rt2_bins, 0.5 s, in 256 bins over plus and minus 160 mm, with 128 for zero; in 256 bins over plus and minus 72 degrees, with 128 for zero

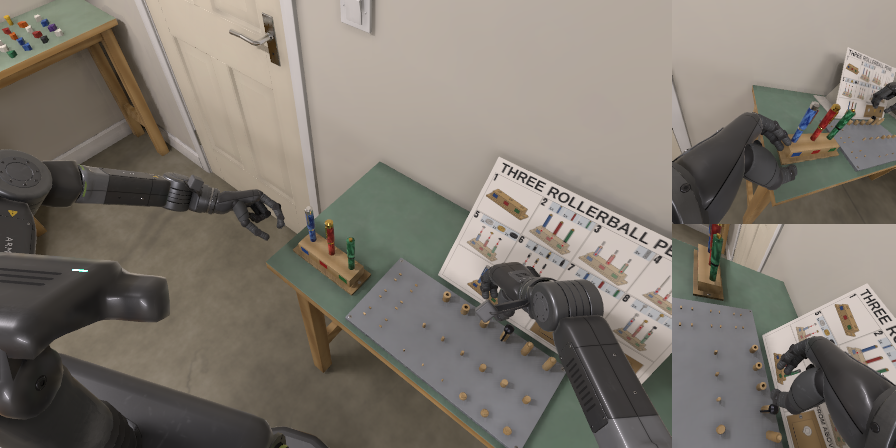R 457 -402 111, 0 0 -100, 91 40 0, 30, tips 15 24 125, 23 70 125, 6 69 126, -10 40 66, -21 39 59. L 535 90 82, -34 -74 -57, -91 42 -1, 29, tips 15 -25 125, 24 -69 126, 6 -69 126, -10 -40 66, -21 -39 59. Base. Camera 17 -259 868, 57 21 -79, 29 -96 -5

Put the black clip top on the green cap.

0 122 102 90 128 128 127 175 128 128 128 128 128 128 128 128 128 128 128 128 128 128 128 128 128 128 128 128 128 175 128 128 128 128 128 128 128 128 128 128 128 128 128 128 128 128 128 128
